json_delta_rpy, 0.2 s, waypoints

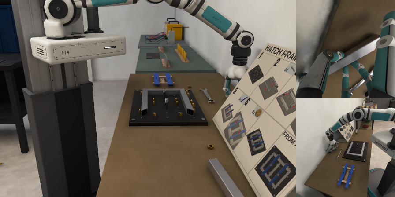R 483 573 884, 0 1 -100, -90 -43 0, 27, tips 0 -20 147, 113 -36 129, 13 18 147, -13 18 147, -113 -35 130. Base. Camera 1029 -380 1255, -72 60 -34, 64 77 -1

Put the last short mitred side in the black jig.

{"arm": {"position": {"x": 0.0, "y": 0.0, "z": -0.7}, "rotation": {"roll": -0.3, "pitch": 0.0, "yaw": -0.7}, "grip": 0.06, "thumb": {"thumb_x": 0.0, "thumb_y": 6.6, "thumb_z": -2.0}, "index": {"index_x": -0.6, "index_y": 0.2, "index_z": 0.4}, "middle": {"middle_x": -2.5, "middle_y": -3.3, "middle_z": -1.9}, "ring": {"ring_x": 3.5, "ring_y": -4.9, "ring_z": -1.9}, "little": {"little_x": -0.4, "little_y": -1.8, "little_z": -0.7}}, "base": {"forward": -0.1, "left": -0.1, "turn_left": 0.0}}
